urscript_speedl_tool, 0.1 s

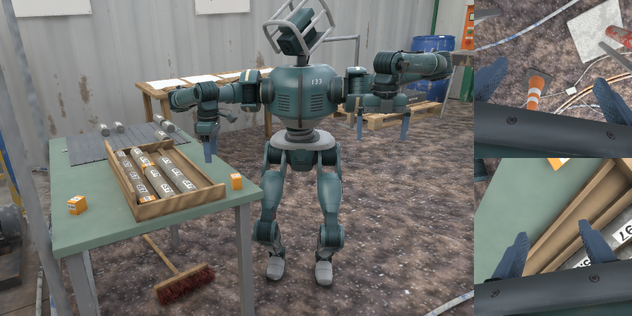R -105 413 1085, 0 100 1, -19 1 -98, 64. L 406 343 995, 0 100 0, 98 0 -21, 110. Base. Camera 507, -2 37 93, 100 5 0

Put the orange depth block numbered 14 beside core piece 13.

speedl(in_tool([0.151, 0.061, 0.002, -0.05, -0.03, -0.77]), a=5) # right
rq_move(107) # right
speedl(in_tool([0.000, 0.000, 0.000, 0.00, 0.00, 0.00]), a=5) # left
rq_move(0) # left
set_base([0.000, 0.000, 0.00])
